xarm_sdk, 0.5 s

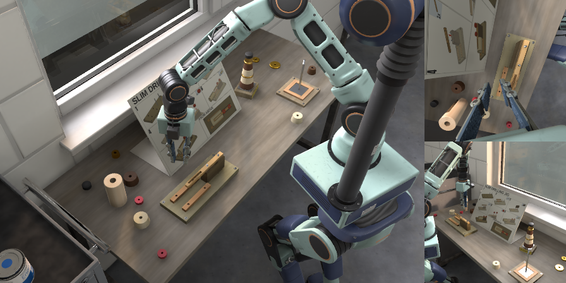R 327 413 142, 0 0 -100, -64 -77 0, 27. Base. Camera -464 761 1135, 59 -35 -73, -51 -86 0
arm.set_servo_cartesian([326.7, 412.7, 141.6, 180.0, 0.1, -39.6])
arm.set_gripper_position(168)
base.move(0.0, 0.0, 0.0)

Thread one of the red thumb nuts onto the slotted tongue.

arm.set_servo_cartesian([326.8, 412.8, 141.4, 179.9, 0.0, -39.6])
base.move(-26.4, 72.0, 0.0)
